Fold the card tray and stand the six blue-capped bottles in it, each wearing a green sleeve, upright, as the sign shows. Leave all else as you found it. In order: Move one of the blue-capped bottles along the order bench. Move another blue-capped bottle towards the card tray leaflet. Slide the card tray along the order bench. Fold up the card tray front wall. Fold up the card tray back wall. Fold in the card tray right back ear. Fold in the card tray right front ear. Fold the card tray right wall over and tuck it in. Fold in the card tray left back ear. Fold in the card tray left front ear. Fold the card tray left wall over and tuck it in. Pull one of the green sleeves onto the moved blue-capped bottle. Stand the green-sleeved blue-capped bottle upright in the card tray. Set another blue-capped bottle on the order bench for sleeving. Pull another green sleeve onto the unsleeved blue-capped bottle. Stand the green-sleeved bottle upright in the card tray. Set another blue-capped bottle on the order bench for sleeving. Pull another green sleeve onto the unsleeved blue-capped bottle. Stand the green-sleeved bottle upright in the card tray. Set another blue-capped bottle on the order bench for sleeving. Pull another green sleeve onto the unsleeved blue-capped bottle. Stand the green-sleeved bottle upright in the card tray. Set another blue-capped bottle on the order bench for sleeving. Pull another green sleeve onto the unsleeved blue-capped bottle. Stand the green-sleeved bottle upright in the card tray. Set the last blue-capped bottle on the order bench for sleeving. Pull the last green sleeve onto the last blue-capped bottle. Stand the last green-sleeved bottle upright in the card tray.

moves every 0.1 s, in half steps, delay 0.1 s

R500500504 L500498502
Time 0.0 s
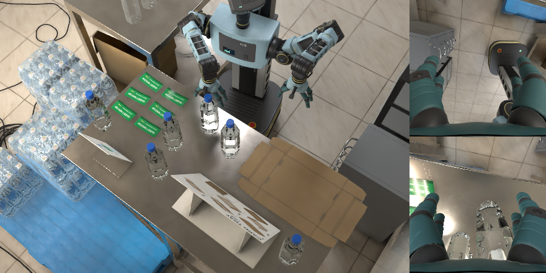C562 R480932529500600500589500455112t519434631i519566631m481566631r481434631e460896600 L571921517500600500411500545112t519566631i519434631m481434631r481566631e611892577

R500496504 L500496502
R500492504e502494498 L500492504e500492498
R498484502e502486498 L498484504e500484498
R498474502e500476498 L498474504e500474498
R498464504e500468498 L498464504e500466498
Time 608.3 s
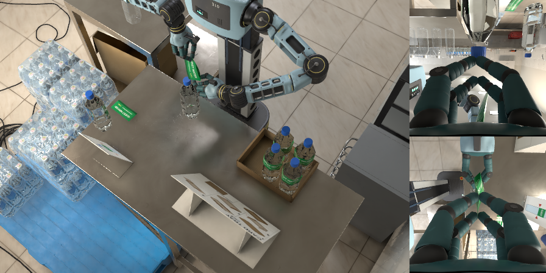C562 R461851524516598488439500420000t518495633i519509633m481507634r481493634e402818585 L468891519427537557438500421000t519504631i519491631m481494631r481507631e581857506

R496516520 L494500496
R496518520 L494498496
R498522514 L494498498
R500524510
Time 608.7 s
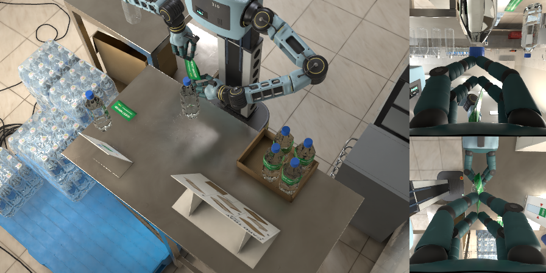C562 R460853526516598487439500421000t518495633i519509633m481507634r481493634e400819586 L467892518427537557438500421000t519504631i519491631m481494631r481507631e580858506

R502524504
R504522502 Lt500497499r500496498
R504522500
R504522500
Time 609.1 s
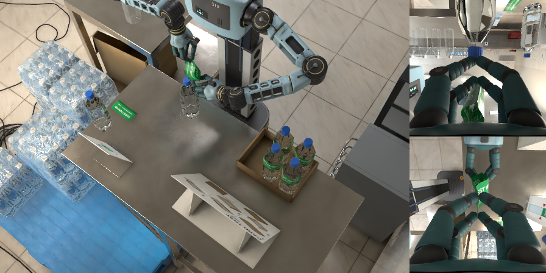C562 R460857526516598488439500421000t518495633i519509633m481507634r481493634e399821586 L467892517427537557438500421000t519504631i519491631m481494631r481507631e580858506

R504526496 L502498506
R504532492 L504498510
R504536488 L506500512
R502536488 L506500512
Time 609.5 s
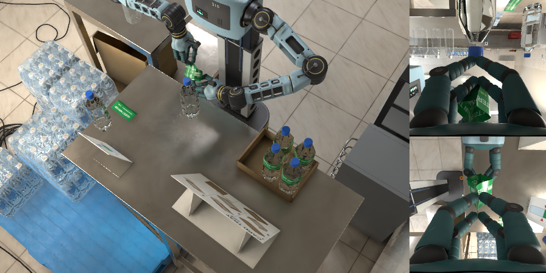C562 R461862525516598488439500421000t518495633i519509633m481507634r481493634e399823584 L467891518427537557438500421000t519504631i519491631m481494631r481507631e580857506

R502526492
hold
L502498504
hold
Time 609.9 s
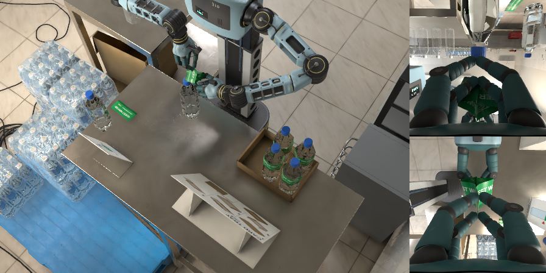C562 R462866523516598488439500420000t518495633i519509633m481507634r481493634e399825583 L467892519427537557438500421000t519504631i519491631m481494631r481507631e581857506

hold
hold
R498500504
hold
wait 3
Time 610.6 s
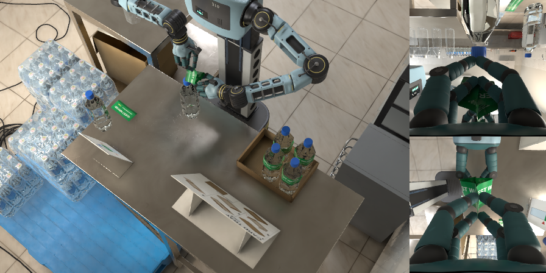C562 R461866523516598488439500421000t518495633i519509633m481507634r481493634e399825584 L468891519427537557438500421000t519504631i519491631m481494631r481507631e581857507

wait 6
R488502514490500486500
R476504524478500472500
R464508532468500460500e408556590
R458512536464500452500e406568608
R458526538458500446500
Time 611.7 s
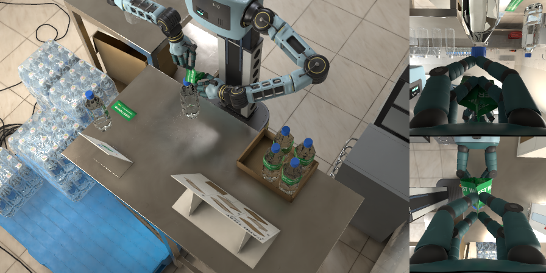C562 R459867525526594479439500421000t518495633i519509633m481507634r481493634e391829590 L468891518427537557438500421000t519504631i519491631m481494631r481507631e581857507

R460540536454500438500 L500498504500500502500
R464554534450500434500 L500492504508500512500
R464560534448500430500 L498486506518500522500
R464564532446500428500 L494478506526500530500
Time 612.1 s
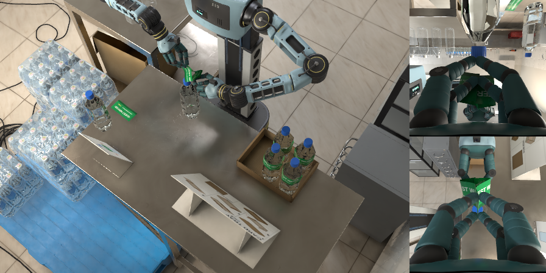C562 R454871529553575460439500420000t518495633i519509633m481507634r481493634e378845611 L468891519426536557438500421000t519504631i519491631m481494631r481507631e581857507

R464564532444500428500 L494476506528500536500
R464568530444502430500 L494476506530498538500e494518498
R464566526448504434500 L494478506528498536500
R470552518462506452500 L496482504522498528500
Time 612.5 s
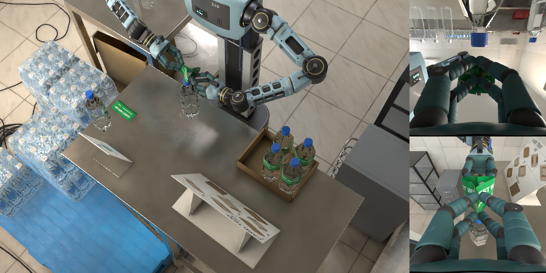C562 R449880534576535445441501419000t518495633i519509633m481508634r481493634e377865634 L467887520422515561438500421000t519504631i519491631m481494631r481507631e581860507

R480532510476506470500
hold
hold
hold
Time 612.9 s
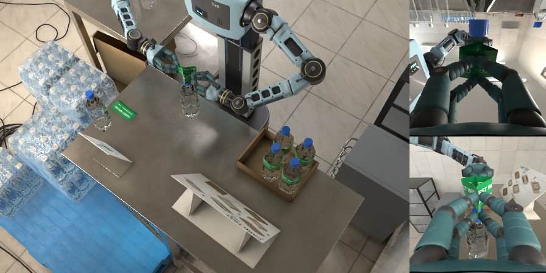C562 R445886536579509439439500421000t518495633i519509633m481508634r481493634e382877643 L466885520421500561439500421000t519504631i519491631m481494631r481507631e580861507

hold
R500498502
hold
R502502502 L500502504
R502508502 L498506504
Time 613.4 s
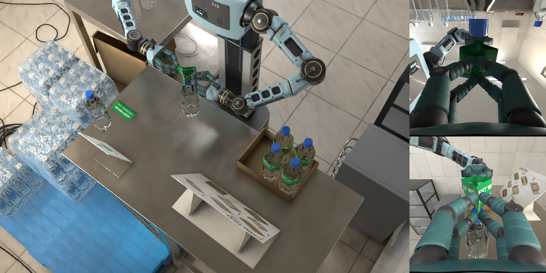C562 R445886536579508439439500421000t518495633i519509633m481508634r481493634e382877643 L466885520421499561439500421000t519504631i519491631m481494631r481507631e580862507

R502520502500500502500 L498516504
R500532502 L498528504
R500540502 L498538504
R500544504 L498544504
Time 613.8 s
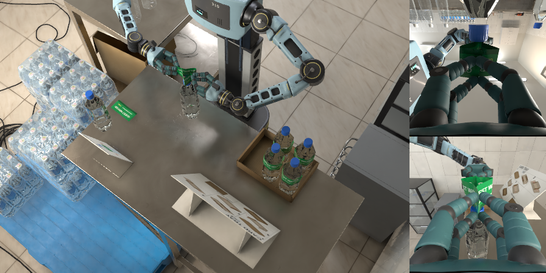C562 R445889536579509439439500421000t518495633i519509633m481508634r481493634e383878643 L465888520421499561439500421000t519504631i519491631m481494631r481507631e579863506

R500552504 L500552504
R498556506e510518500 L502556502
R498546506 L512550494
L522536486498500498500t500498499
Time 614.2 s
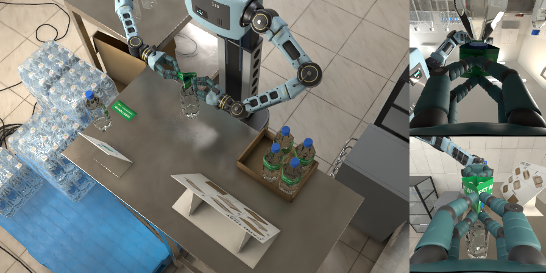C562 R445898536579509439439500421000t518495633i519509633m481508634r481493634e385882644 L466897520421499561439500421000t519504631i519491631m481494631r481507631e577867506

R500516504506500506500 L524526486490500488500t500501499i500501499m500501499r500499499
R500514502510500512500 L518524490482500478500t500508500i500496500m500495500r500505500
R500518502512500514500 L510522496476500470500t500511500i500494500m500491500r500509500
R498522502510500514500 L506524498472500466500t500510500i500494500m500491500
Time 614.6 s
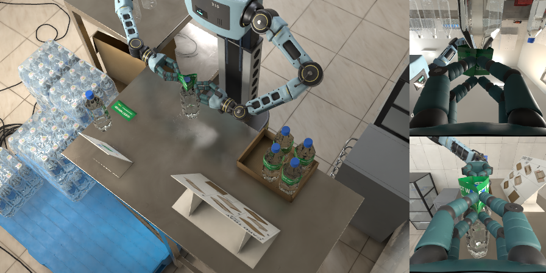C562 R445900536579513440439500421000t518495633i519509633m481508634r481493634e385882643 L468901518421507561439500421003t519508631i519489631m481492631r481509631e578866506

R500526502 L504524498472500464500
R502530502 L504524498470500464500i500498500
R504530500 L504522498472500464500
R506526500498500498500 L504524498470500464500
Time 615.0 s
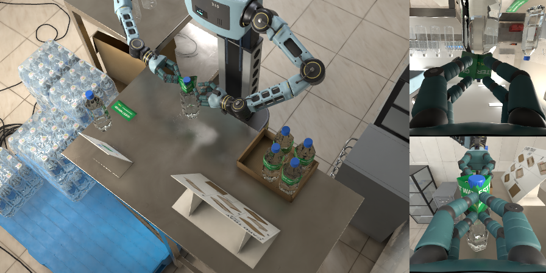C562 R445905536578519440439500421000t518495633i519509633m481508634r481493634e384880642 L469905518425531558439500421015t519516631i519484631m481484631r481516631e579862506

R504518500 L504522500472500464500
L504522498472500466500
L504516500480500474500
L502508500
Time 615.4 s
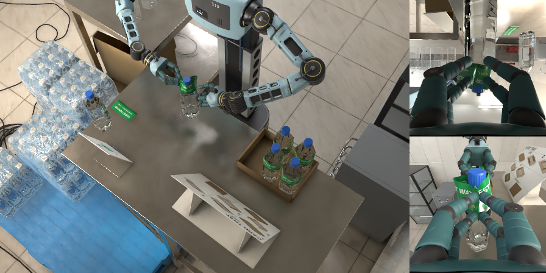C562 R445907536578518440439500421000t518495633i519509633m481508634r481493634e385883642 L470909517433552553439500421016t519516631i519484631m481484631r481516631e579860505

hold
hold
L502500502498500500500
hold
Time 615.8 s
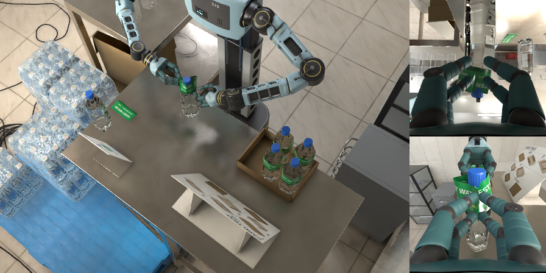C562 R445908536578518440439500421000t518495633i519509633m481508634r481493634e385883642 L470910517435557551439500421016t519516631i519484631m481484631r481516631e578859505

hold
Rt500506497
Rt500502498i500495497m500494496r500506496
Rt500494498i500502498m500503497r500497497
Rt500489499i500507498m500509497r500491497
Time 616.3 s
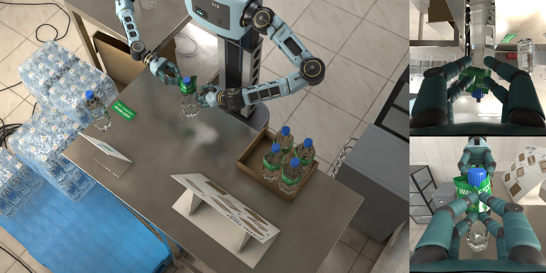C562 R445908536578518440439500421000t518494632i519509633m481508634r481493633e385883642 L470910517435557550439500421016t519516631i519484631m481484631r481516631e578859505

Rt500489499i500509499m500510498r500490498
Rt500493500i500506500m500507499
Rt500498500i500503500
Rr500499500
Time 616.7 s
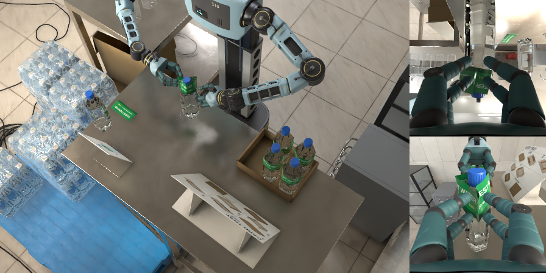C562 R445908536578518440439500421017t518483631i519516631m481517631r481483631e385883642 L470910517435557550439500421016t519516631i519484631m481484631r481516631e578859505

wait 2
R494500508498500496500 L488500506500512500500
R486500514494500492500 L474502508500524500500
R478502520492500488500 L464504510500534500500
R474502520492500490500t500501500i500499500 L460504512500536500500e424528464
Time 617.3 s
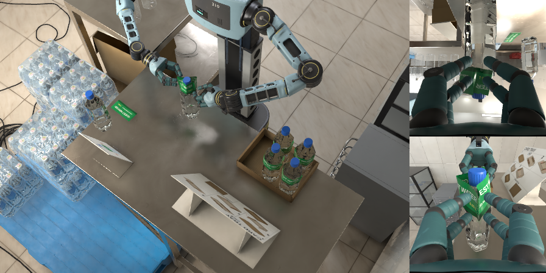C562 R444908537578515440439500421018t518483631i519517631m481517631r481483631e385883643 L468910517439557555433500425016t519516631i519484631m481484631r481516631e576860504

R480502516500500500500m500499500r500501500 L466502516
R490504512510500512500 L474502518
R496502508516500524500 L486500516498506500500
R500504506522500528500
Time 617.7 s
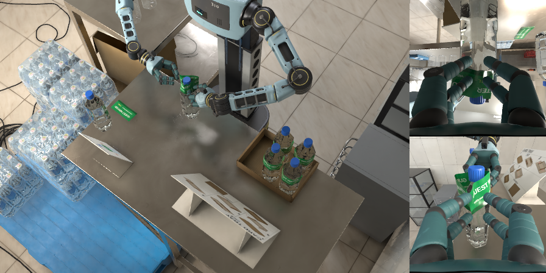C562 R441908539578516440439500421016t518484631i519516631m481516631r481484631e386883646 L463911519447557563424500435016t519516631i519484631m481484631r481516631e567864499

R500504504522500530500 L500502504
R498504504524500530500 L502506500
R496504502524500532500 L502510498
R498504504524500532500 L504510498
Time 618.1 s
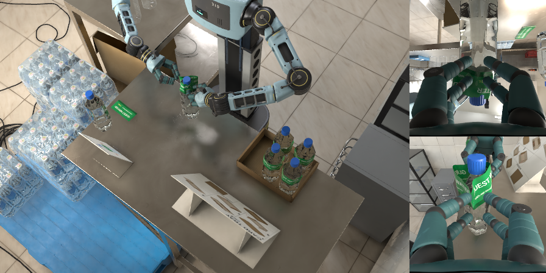C562 R441910539574535443439500421016t518484631i519516631m481516631r481484631e382876644 L463912520447557563424500436016t519516631i519484631m481484631r481516631e566864499

R498504504524500532500 L506512498
R498504504522500530500 L506512498
R498502502518500522500 L506512498
L504510498r500499500
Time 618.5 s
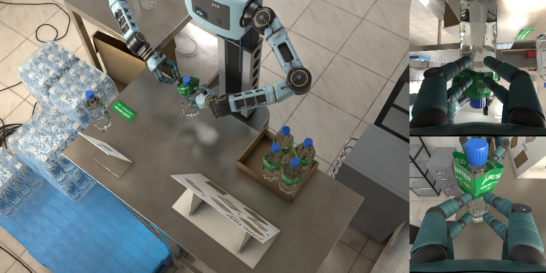C562 R441911540567553449439500421016t518484631i519516631m481516631r481484631e379871640 L463913519447557563424500435016t519516631i519484631m481484631r481517631e566865499

hold
L502504502
hold
hold
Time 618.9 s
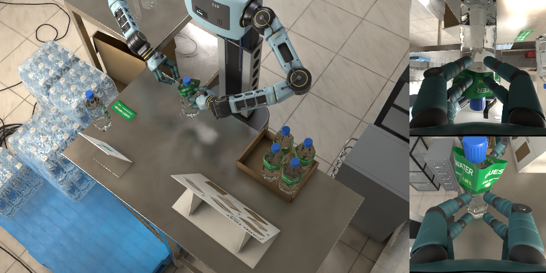C562 R440911540565558450439500421016t518484631i519516631m481516631r481484631e378869638 L464915518447557563424500435016t519516631i519484631m481484631r481517631e566865499

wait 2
R516504500500512500500
R530510496500524500500 Lr500498500
R542512494500534500500
R546510492498534500500
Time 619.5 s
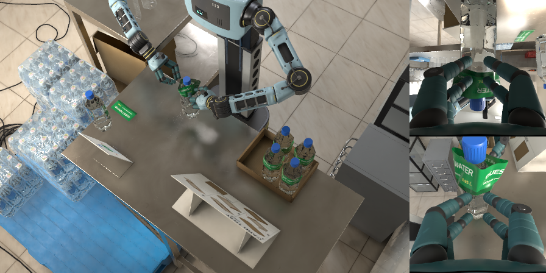C562 R443912539561558446434500425016t518484631i519516631m481516631r481484631e378870638 L464915518447557563424500435016t519516631i519484631m481484631r481516631e566865499

R540506490498526500500
R530502490 L498500504
R516500490498506500500 L498500506500498500500
R506502496498500500500 L500500506500496500500
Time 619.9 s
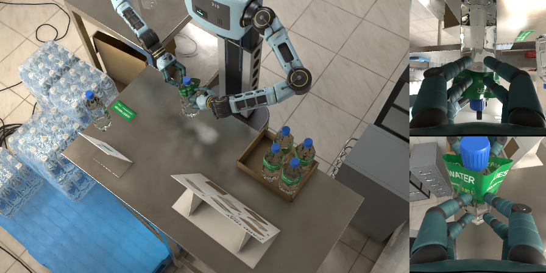C562 R448914537554558439425500434016t518484631i519516631m481516631r481484631e379872636 L464915518447557562424500435016t519516631i519484631m481484631r481516631e566865499

R498510500500496500500 L504506506500494500500
R492518504500494500500 L506514502500494500500
R490524506500494500500 L508520500500494500500
R488528508500494500500 L510524498500494498500
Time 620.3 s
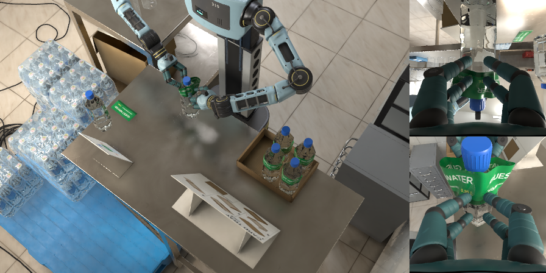C562 R448914537555557439426500433017t518483631i519516631m481516631r481484631e379872635 L464915518445557561425500433016t519516631i519484631m481484631r481517631e567865500

R490528506500494500500 L508526500500494498500
R492528502502494500500 L506526504500494498500
R494528500502494502500t500502500 L504526506500494500500
R496528498502494502500 L502526508m500501500r500496499
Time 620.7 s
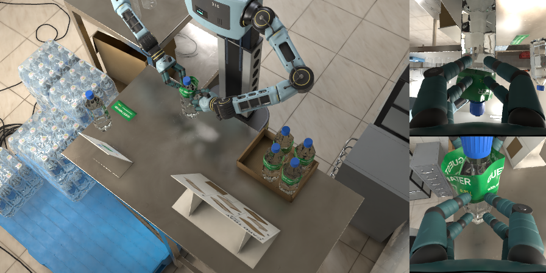C562 R446918538557557441428500430019t519482631i519517631m481516631r481484631e379873636 L466919517443557559428500431016t519516631i519484631m481483631r481518632e569866501

R498520496 L500518506498496500500
R500512498t500503499i500498500 L500512506
Rt500504499 Lm500502500r500495499
hold
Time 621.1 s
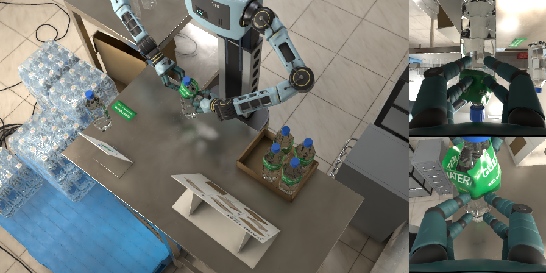C562 R446921538558557442430500429018t518483631i519517631m481516631r481484631e380873636 L466921518441557558430500429016t519516631i519484631m481483631r481518631e569866501

hold
R494502504500498500500i500498499 L506502500500498498500r500494498
R488502508500494498500 L512500496502496500500
R486498506492490492500t501503499 L514496498508492508500m500502500
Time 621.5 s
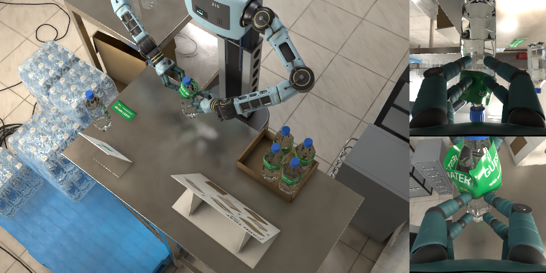C562 R446921538559557443430500428016t518484631i519516631m481516631r481484631e380873636 L466922517441557557430500429016t519516631i519484631m481484631r481516631e569866501

R488490502484486482500i500500501 L514490502516486520500m500500499r500498500
R490486498478484474500t500499500i500501500 L512488508524484526500m500499500r500502501
R492484494474484472500e516534512 L510488508526482530500r500503501
R494486494480488478500t499498501 L508492506520486522500
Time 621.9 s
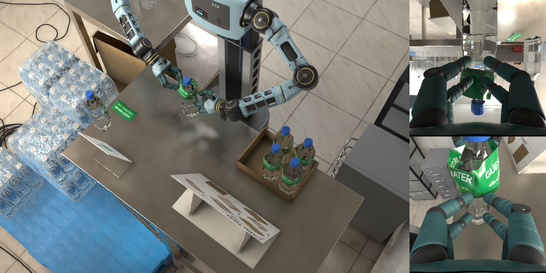C562 R444920538569545444437501423014t519485631i519516631m481516631r481484631e381876639 L468920518431544558435500424016t519516631i519484631m481484631r481514631e574866504

L504494502r500502500
hold
Lr500501500
R500498502498500498500
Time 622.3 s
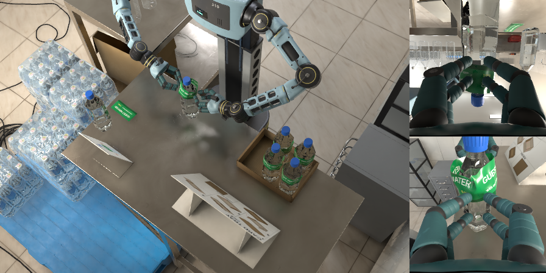C562 R444918537573538444439500421016t518484631i519516631m481516631r481484631e382878639 L468919518427537557438500421016t519516631i519484631m481484631r481516631e576867505

hold
hold
hold
R508500498 L496500508
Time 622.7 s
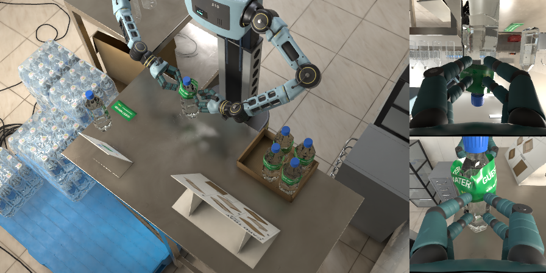C562 R443918537574537444439500421016t518484631i519516631m481516631r481484631e382878639 L468919518427537557439500421016t519516631i519484631m481484631r481516631e576867505

R516502494 L490500514
R516502492 L488500516
R514504494 L488502512
R508510498 L492508508
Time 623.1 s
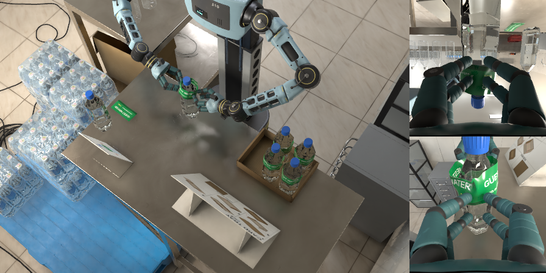C562 R445919536574537444439500421016t518484631i519516631m481516631r481484631e382879638 L467920519427537557439500421016t519516631i519484631m481484631r481516631e575867505

R506520498 L496516508
R504528498 L498524508500500502500
R504534498498500498500t501501499 L498530506502500504500r500497500
R504536498496500496500 L498532506r500496500
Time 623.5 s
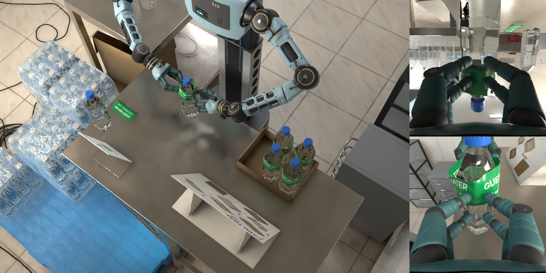C562 R446921536574537444439500421018t518483631i519517631m481516631r481484631e383880638 L467922519426537557439500421016t519516631i519484631m481483631r481519631e574869505

R504538498t501502499 L498534506502500504500m500501500r500495500
R504536500t500501500m500499500r500501500 L498534506r500494499
R504532500i500497499m500497499r500503499 L498532506
R504524500t500502500 L498524508r500493498
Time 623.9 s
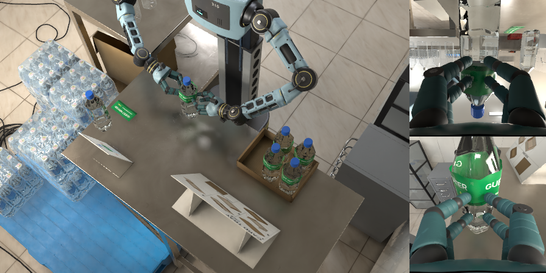C562 R446927536575534443439500421018t519483631i519517631m481516631r481484631e385884638 L466927519425534557439500421016t519516631i519484631m481483631r481519632e573872505

R504514500500500500500 Lm500502500
hold
Lr500493498
hold
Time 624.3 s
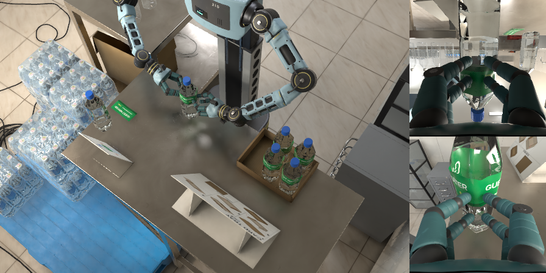C562 R446929536575534443439500420016t519483631i519515630m481513630r481487630e386886638 L467929519425534557439500421016t519516631i519484631m481483631r481518631e572873505

Lr500492498
L498502508
R502506498 L498508506
R502514498 L496514506m500503500
R502518498 L496518506r500492498
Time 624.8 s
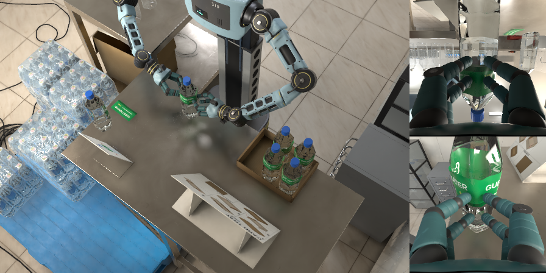C562 R446929536575534443439500420016t519483631i519515630m481513630r481487630e386886638 L467929519425534557439500421016t519516631i519484631m481483631r481517631e572873505

R502518498 L496518506
hold
R500508500 L498508506
R490502508 L508504498
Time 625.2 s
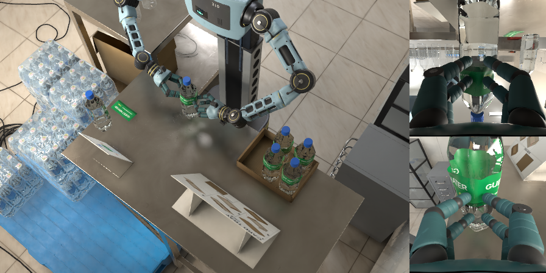C562 R446932536575534443440500420015t519483631i519514630m481513630r481487630e387887637 L467932519425534557439500421016t519516631i519484631m481484631r481516631e571875506

R478496518500502500500 L520498488500500500500
R466484526494502494500 L532486480506500506500r500494499
R464472532490500486500t500500501i500502501m500503501r500497501 L538472476510500514500m500499500r500500501
R474476526490500486500 L528474482510500514500r500504501
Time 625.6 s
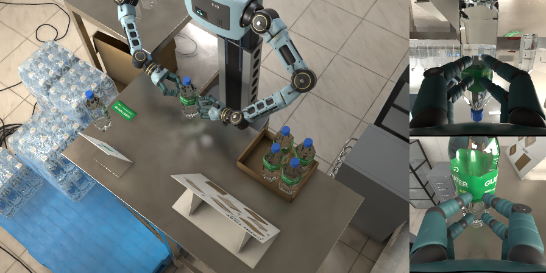C562 R442931538575532442439500421013t519485631i519514630m481513630r481487630e387887640 L469931517425532558439500421016t519516631i519484631m481486631r481510630e573874506

Lm500498500r500505501
Ri500501501 Lr500504500
Lr500503500
hold
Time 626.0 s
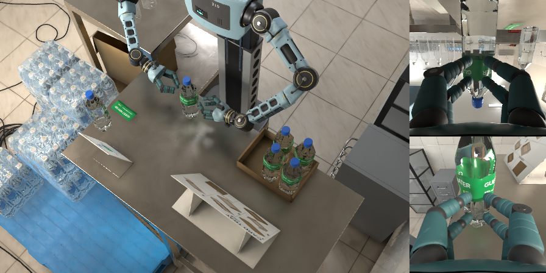C562 R440928540576527441439500421016t519484632i519516631m481516631r481484631e388887644 L472928515424526559439500421016t519516631i519484631m481484631r481515631e574873507

hold
hold
L504498502
R502498502498500500500
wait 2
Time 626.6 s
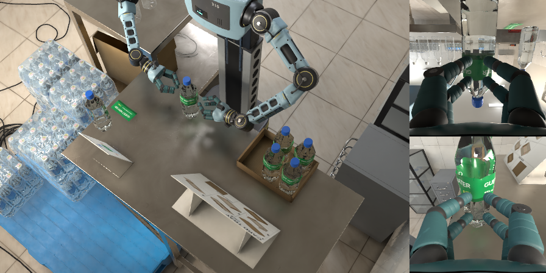C562 R440928540577526441439500421016t519484632i519516631m481516631r481484631e388887644 L472928515423526559439500421016t519516631i519484631m481484631r481516631e575873507

hold
R480470518506500508500t500494499i500505500m500505500r500495500 L502458502496500496500t500506500i500493500m500494500r500506500
R460440534512500516500t500483499i500517500m500517500r500483500 L504416500492500490500t500514500i500486500m500486500r500514500
R444414546516500522500t500479500i500521500m500521500r500479500 L508378498488500486500
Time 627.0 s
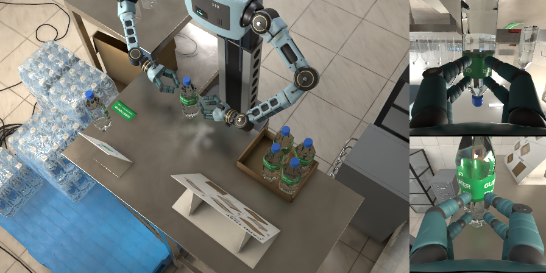C562 R438927541576528441439500421021t519481631i519518631m481518631r481481631e388886644 L472926515424527559439500421022t519519631i519481631m481481631r481519631e575873507

R440406550520502522500t500497500i500504500m500504500r500496500 L510364500488500484500
R448406540522514518500t500493500i500508500m500508500r500492500 L508360498488500484500
R456410526524530512500t500484500i500517500m500517500r500483500 L508364498486502482500
R450412514528546508500t500472500i500528500m500528500r500472500 L502384502480502472500
